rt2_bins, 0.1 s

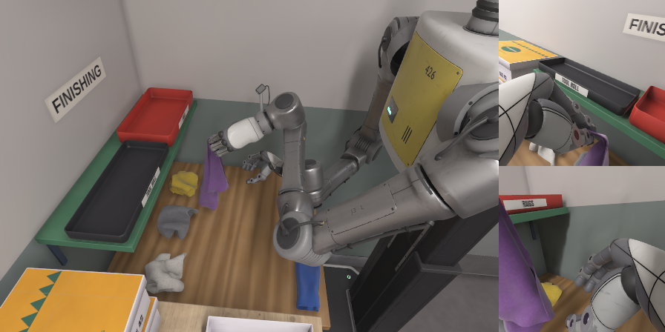R 471 -134 221, 71 0 -71, 24 -94 24, 40, tips 14 23 134, 25 79 135, 7 79 136, -11 79 131. L 570 -78 382, 65 -32 -69, -54 -83 -12, 0, tips 18 -45 135, 27 -53 135, 6 -51 136, -11 -52 131. Base. Camera 437 574 885, 3 -75 -66, -100 -8 4

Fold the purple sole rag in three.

0 128 128 128 128 128 128 157 128 128 128 128 128 128 128 128 128 128 128 128 128 128 128 128 128 128 255 128 128 128 128 128 128 128 128 128 128 128 128 128 128 128
